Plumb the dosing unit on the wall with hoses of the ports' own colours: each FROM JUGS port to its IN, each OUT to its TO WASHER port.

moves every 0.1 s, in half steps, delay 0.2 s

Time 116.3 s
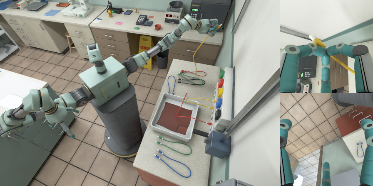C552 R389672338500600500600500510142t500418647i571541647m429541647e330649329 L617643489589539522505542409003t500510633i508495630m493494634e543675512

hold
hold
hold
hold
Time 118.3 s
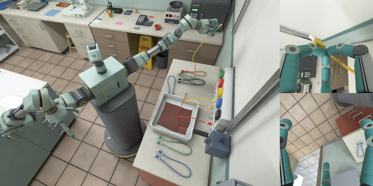C552 R389672338500600500600500510142t500418647i571541647m429541647e330649329 L617643489589539522505542409003t500510633i508495630m493494634e543675512

hold
hold
hold
hold
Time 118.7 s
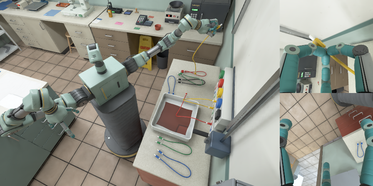C552 R389672338500600500600500510142t500418647i571541647m429541647e330649329 L617643489589539522505542409003t500510633i508495630m493494634e543675512

hold
hold
hold
hold
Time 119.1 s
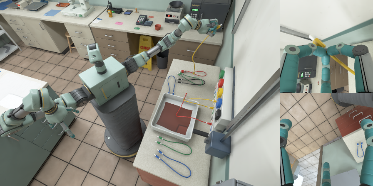C552 R389672338500600500600500510142t500418647i571541647m429541647e330649329 L617643489589539522505542409003t500510633i508495630m493494634e543675512

hold
hold
hold
hold
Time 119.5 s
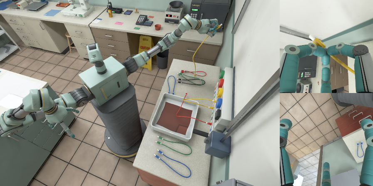C552 R389672338500600500600500510142t500418647i571541647m429541647e330649329 L617643489589539522505542409003t500510633i508495630m493494634e543675512

hold
hold
hold
hold
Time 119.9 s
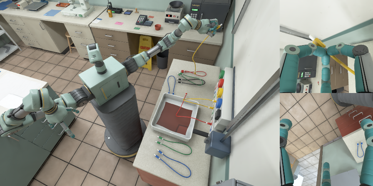C552 R389672338500600500600500510142t500418647i571541647m429541647e330649329 L617643489589539522505542409003t500510633i508495630m493494634e543675512

hold
hold
hold
hold
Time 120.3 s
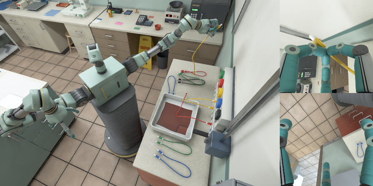C552 R389672338500600500600500510142t500418647i571541647m429541647e330649329 L617643489589539522505542409003t500510633i508495630m493494634e543675512

hold
hold
hold
hold
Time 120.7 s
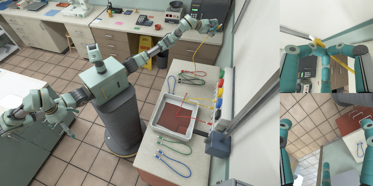C552 R389672338500600500600500510142t500418647i571541647m429541647e330649329 L617643489589539522505542409003t500510633i508495630m493494634e543675512

hold
hold
hold
hold
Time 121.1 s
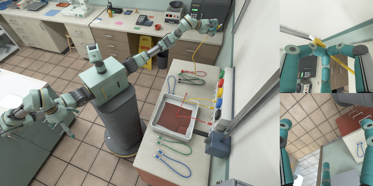C552 R389672338500600500600500510142t500418647i571541647m429541647e330649329 L617643489589539522505542409003t500510633i508495630m493494634e543675512

hold
hold
hold
hold
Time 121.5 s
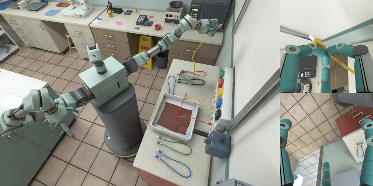C552 R389672338500600500600500510142t500418647i571541647m429541647e330649329 L617643489589539522505542409003t500510633i508495630m493494634e543675512

hold
hold
hold
hold
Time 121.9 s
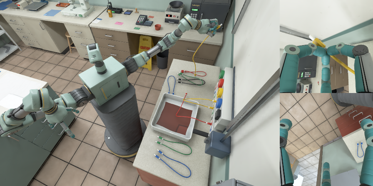C552 R389672338500600500600500510142t500418647i571541647m429541647e330649329 L617643489589539522505542409003t500510633i508495630m493494634e543675512

hold
hold
hold
hold
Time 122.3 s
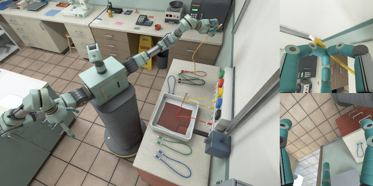C552 R389672338500600500600500510142t500418647i571541647m429541647e330649329 L617643489589539522505542409003t500510633i508495630m493494634e543675512

hold
hold
hold
hold
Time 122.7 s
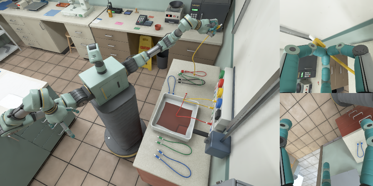C552 R389672338500600500600500510142t500418647i571541647m429541647e330649329 L617643489589539522505542409003t500510633i508495630m493494634e543675512

hold
hold
hold
hold
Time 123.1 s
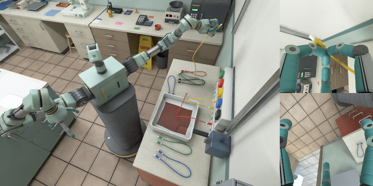C552 R389672338500600500600500510142t500418647i571541647m429541647e330649329 L617643489589539522505542409003t500510633i508495630m493494634e543675512

hold
hold
hold
hold
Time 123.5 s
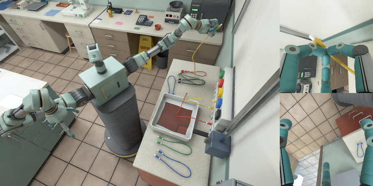C552 R389672338500600500600500510142t500418647i571541647m429541647e330649329 L617643489589539522505542409003t500510633i508495630m493494634e543675512

hold
hold
hold
hold
